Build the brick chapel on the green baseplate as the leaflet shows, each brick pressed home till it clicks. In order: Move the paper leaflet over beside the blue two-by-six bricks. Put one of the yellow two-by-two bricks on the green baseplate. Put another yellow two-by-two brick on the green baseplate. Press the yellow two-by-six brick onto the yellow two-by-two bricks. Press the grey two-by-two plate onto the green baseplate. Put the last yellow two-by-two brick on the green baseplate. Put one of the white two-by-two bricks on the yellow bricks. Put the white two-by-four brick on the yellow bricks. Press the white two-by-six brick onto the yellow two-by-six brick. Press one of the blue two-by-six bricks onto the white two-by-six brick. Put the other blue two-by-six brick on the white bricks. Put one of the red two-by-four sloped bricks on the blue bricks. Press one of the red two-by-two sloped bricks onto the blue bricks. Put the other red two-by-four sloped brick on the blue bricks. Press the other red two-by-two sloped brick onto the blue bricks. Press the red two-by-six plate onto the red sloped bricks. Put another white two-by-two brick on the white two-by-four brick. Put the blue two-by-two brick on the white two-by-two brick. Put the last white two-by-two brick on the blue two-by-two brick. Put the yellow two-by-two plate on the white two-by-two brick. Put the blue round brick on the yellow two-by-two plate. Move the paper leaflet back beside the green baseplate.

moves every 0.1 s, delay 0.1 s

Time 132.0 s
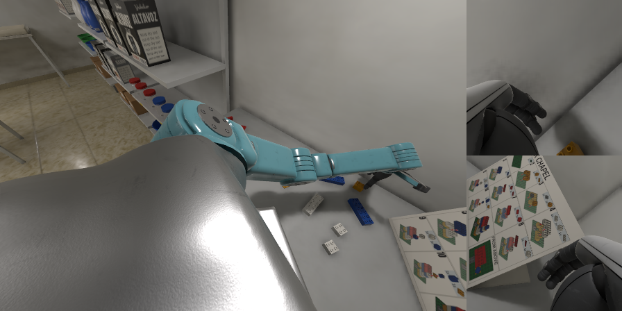C549 R612585182500600500587500549050t515514624i521580625m504579625e549540110 L632627337500600500427500432080t518502625i520401626m504413626e541583317 E578549

hold
hold
hold
Lt500498501i500507501m500503499
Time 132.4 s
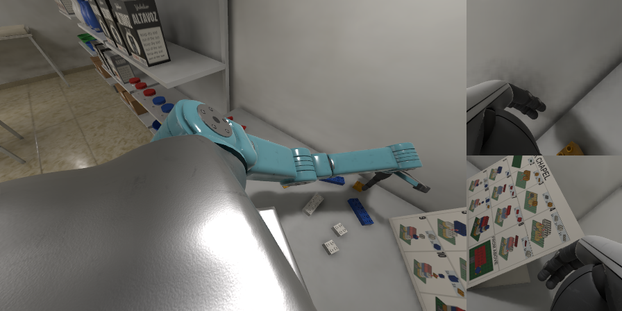C549 R612585182500600500587500549050t515514624i521580625m504579625e549540110 L632627337500600500427500432096t515512623i524395624m506394626e541583317 E578549

Lt500492501i500513501m500508499
Lt500489501i500515501m500511499
Lt500487501i500513500m500512500
Li500513500m500513500
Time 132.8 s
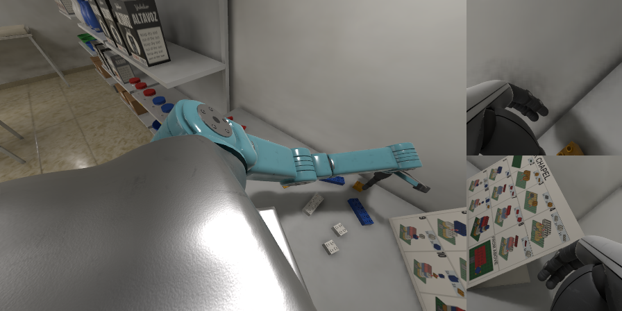C549 R612585182500600500587500549050t515514624i521580625m504579625e549540110 L632627337500600500427500432088t515507624i524407625m506401625e541583317 E578549

Lt500495499i500506500m500513500
Lt500497498i500506500m500512500
Lt500492499m500505500
Lt500489500m500504500
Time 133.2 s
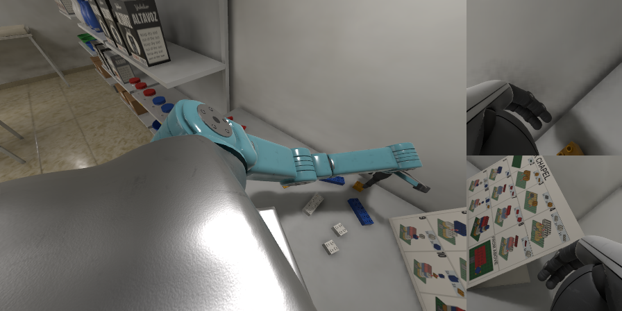C549 R612585182500600500587500549050t515514624i521580625m504579625e549540110 L632627337500600500427500432062t515495624i524419625m506419625e541583317 E578549

Lt500492500i499505500m500504500
Lt500499500i500501500m500502500
Lt500498500i500501500
L499501500i500498500
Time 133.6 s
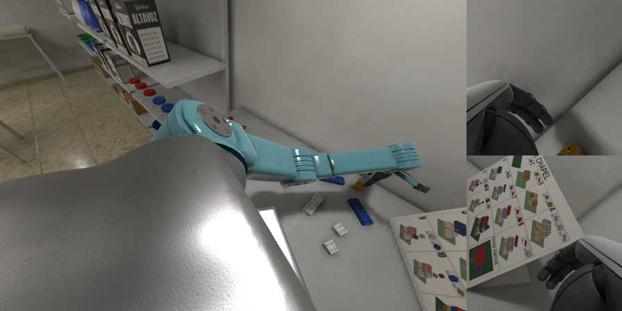C549 R612585182500600500587500549050t515514624i521580625m504579625e549540110 L632627337500600500427500432050t515487624i524422625m506422625e541583317 E578549

L498505500t500498500i500499500
L497511500
L497518500
L498523499500501499500
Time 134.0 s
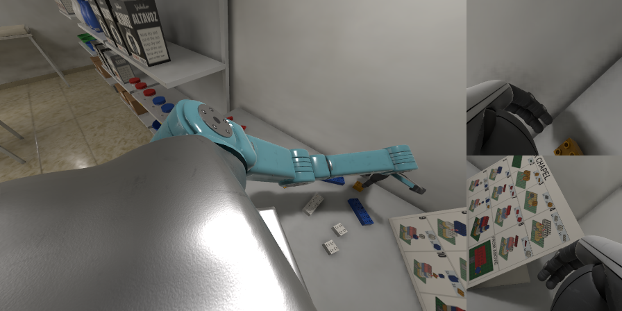C549 R612585182500600500587500549050t515514624i521580625m504579625e549540110 L631631337500600500427500432049t515486624i524421625m506421625e540585316 E578549

L499522499
L500518500
L500511500
L500506500
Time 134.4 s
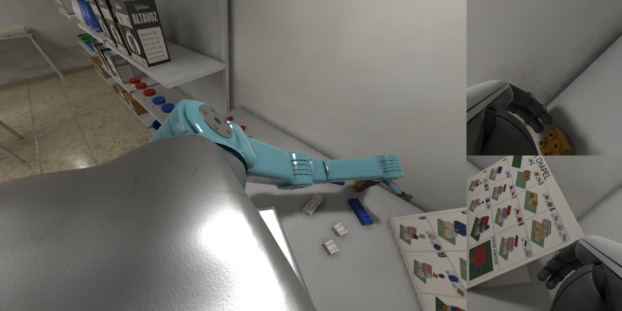C549 R612585182500600500587500549050t515514624i521580625m504579625e549540110 L631639337501600500426500433049t515486624i524421625m506421625e539586315 E578549

hold
hold
hold
Lt500494500i500505500m500505500
Lt500489500i500511500m500511500
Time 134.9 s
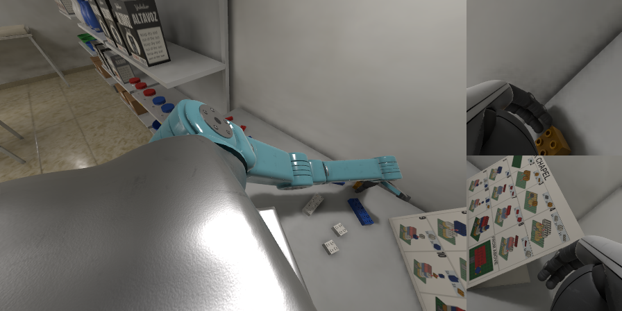C549 R612585182500600500587500549050t515514624i521580625m504579625e549540110 L631640337501600500426501433049t515486624i524421625m506421625e539586315 E578549

Lt500488500i500512500m501511500
Lt500489500i500510500m501510500
Lt501493498i500503499m500503499
Lt502481494i499508497m499508496
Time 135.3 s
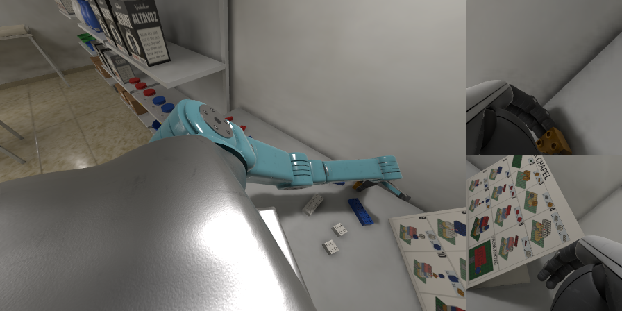C549 R612585182500600500587500549050t515514624i521580625m504579625e549540110 L631639337501600500426501433028t515476625i524432626m507432626e539586315 E578549

Lt503468488i498514495m499514494
Lt503467487i498516495m499515494
L500496500t503467487i498518495m499517494
L500490500
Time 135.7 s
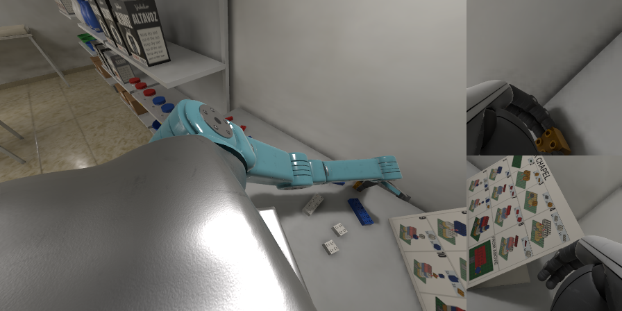C549 R612585182500600500587500549050t515514624i521580625m504579625e549540110 L630639337501600500426501433025t515473624i524432625m506432625e539586315 E578549

L497481501
L491473501
L478472503499501501500t503469488i497516495m500515494
L462477507500503501500t503471489i497515495m500514494
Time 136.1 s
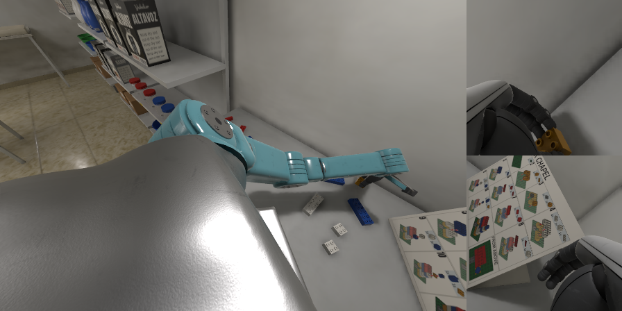C549 R612585182500600500587500549050t515514624i521580625m504579625e549540110 L628630337501600500426501433025t515473624i524433625m506433625e537587317 E578549

L450486509500504500500t503472490i498514496
L445493509500504500500t503473491m499513495
L445497509500504501500t503474491e450515523
L445500509499504501500
